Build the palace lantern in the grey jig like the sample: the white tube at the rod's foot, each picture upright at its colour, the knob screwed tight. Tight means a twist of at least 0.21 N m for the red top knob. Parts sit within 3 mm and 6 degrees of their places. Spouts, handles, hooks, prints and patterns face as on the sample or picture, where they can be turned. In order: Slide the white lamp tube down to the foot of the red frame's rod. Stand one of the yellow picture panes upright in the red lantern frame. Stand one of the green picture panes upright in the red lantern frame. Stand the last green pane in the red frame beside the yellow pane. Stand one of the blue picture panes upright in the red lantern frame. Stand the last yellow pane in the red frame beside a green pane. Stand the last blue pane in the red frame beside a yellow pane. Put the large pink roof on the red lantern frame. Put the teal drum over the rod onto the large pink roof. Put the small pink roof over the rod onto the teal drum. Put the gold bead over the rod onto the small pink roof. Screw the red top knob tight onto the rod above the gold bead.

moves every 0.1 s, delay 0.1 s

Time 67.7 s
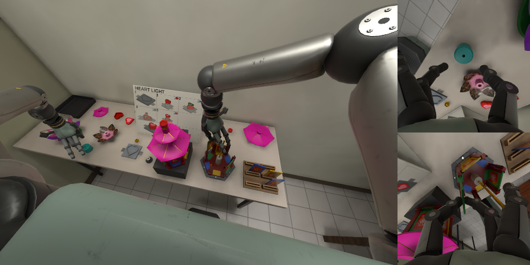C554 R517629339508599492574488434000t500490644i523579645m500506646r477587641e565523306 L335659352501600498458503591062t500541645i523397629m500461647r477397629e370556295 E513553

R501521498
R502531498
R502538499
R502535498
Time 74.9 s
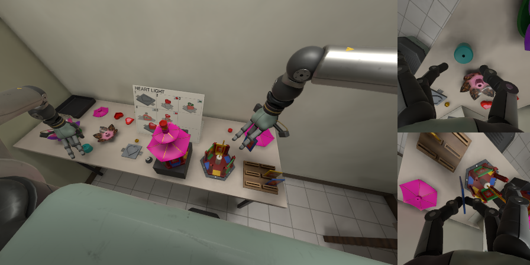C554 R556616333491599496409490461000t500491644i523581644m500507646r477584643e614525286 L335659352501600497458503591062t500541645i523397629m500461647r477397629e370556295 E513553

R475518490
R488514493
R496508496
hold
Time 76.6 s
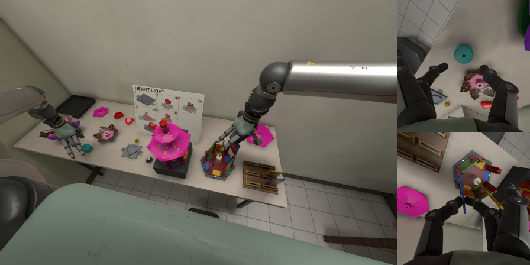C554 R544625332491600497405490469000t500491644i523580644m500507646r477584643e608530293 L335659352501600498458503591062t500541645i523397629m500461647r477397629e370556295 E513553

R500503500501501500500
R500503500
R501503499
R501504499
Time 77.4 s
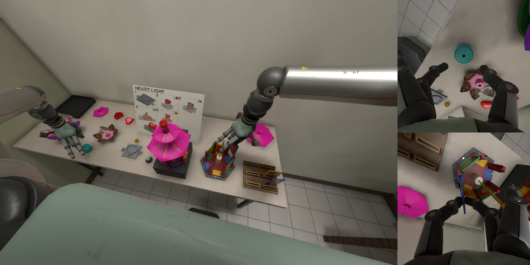C554 R543629333491600498405491470000t500491644i523580644m500507646r477584643e607532294 L335659352501600498458503591062t500541645i523397629m500461647r477397629e370556295 E513553

hold
R500499499
hold
R501504499
R501514499
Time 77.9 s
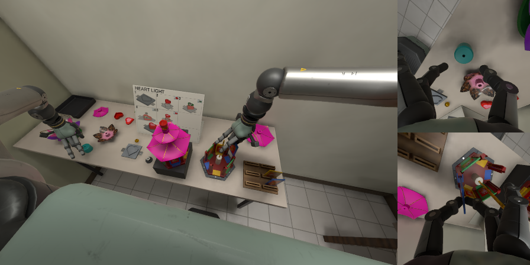C554 R543629333491600498405491470000t500491644i523580644m500507646r477584643e607533294 L335659352501600498458503591062t500541645i523397629m500461647r477397629e370556295 E513553

R501525499
R500535499
R501537499500499500500e493521508
R501531498e494516506
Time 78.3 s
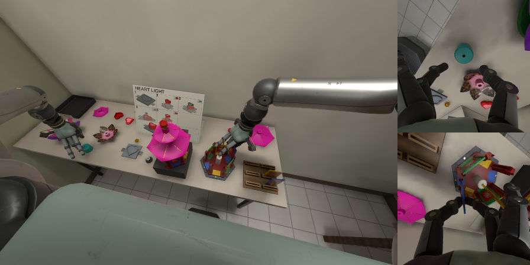C554 R543640333491600498405491470000t500491644i523580644m500507646r477584643e606539296 L335659352501600498458503591062t500541645i523397629m500461647r477397629e370556295 E513553

R501522498
R501514498
R501506499t500508497m500488495r500503498
R501502499t500501500m500499500r500501500
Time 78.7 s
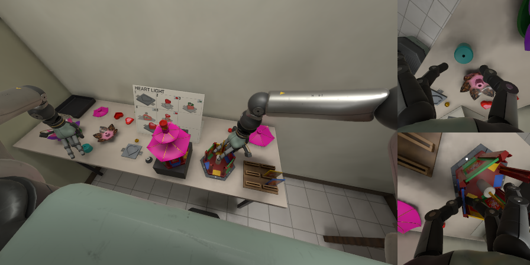C554 R543650333491600497405491469000t500491644i523580644m500507646r477584643e605545298 L335659352501600498458503591062t500541645i523397629m500461647r477397629e370556295 E513553

R500501499t500499500m500501500
hold
Rt500499499m500500499
Rt500498499m500500499r500499501
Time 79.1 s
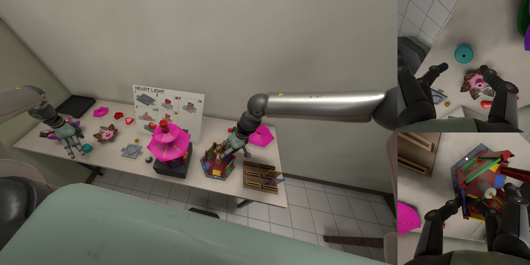C554 R543651333491600498405491469002t500489644i523580644m500509646r477584643e605545298 L335659352501600498458503591062t500541645i523397629m500461647r477397629e370556295 E513553

Rt500494500i500504498m500505500r500503498
Rt500492501i500513492m500507500r500510493
Rt500494501i500514492r500514490
Rt500497501i500513491m500503501r500512491
R501494499i500511492
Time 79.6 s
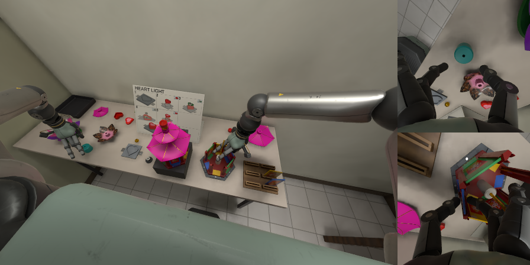C554 R543651333491600498405491469013t500483644i523590639m500514646r477589640e605545298 L335659352501600498458503591062t500541645i523397629m500461647r477397629e370556295 E513553

R501485499i500508493r500504497
R501472499i500506495r500505496
R501459498i500503497r500505496
R501448499i500504496r500504497e502469493
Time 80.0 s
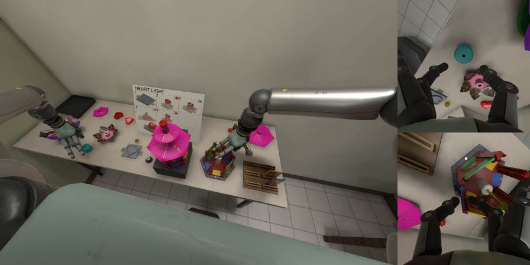C554 R543645333491600498405491469015t500482645i523599632m500515647r477595636e606542297 L335659352501600498458503591062t500541645i523397629m500461647r477397629e370556295 E513553

R501441499r500504497e501464491
R508445496499495500500i500503498e503467488
R523459488499484500500r500504496
R537481481500475500500i500504497
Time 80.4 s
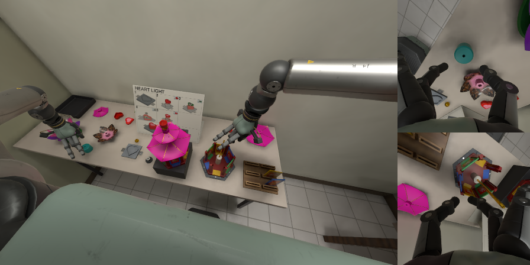C554 R545621332491600498406491466015t500482645i523600632m500515647r477598633e608527292 L335659352501600498458503591062t500541645i523397629m500461647r477397629e370556295 E513553

R547506476500470500500i500502498r500504496
R552522473500468500500r500502498
R551529474500468500500r500505496
R549531474500467499500i500502498e522510478
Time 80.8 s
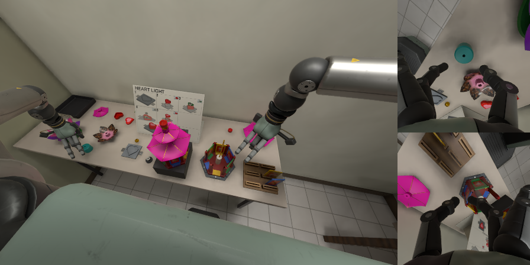C554 R563621323493600494429490431015t500482645i523601630m500515647r477598634e621526280 L335658352501600498458503591062t500541645i523397629m500461647r477397629e370556295 E513553

R546531475500468499500e519509479
R542530477500472499500e517511481
R533525482500479500500r500502498
R525519486500486500500
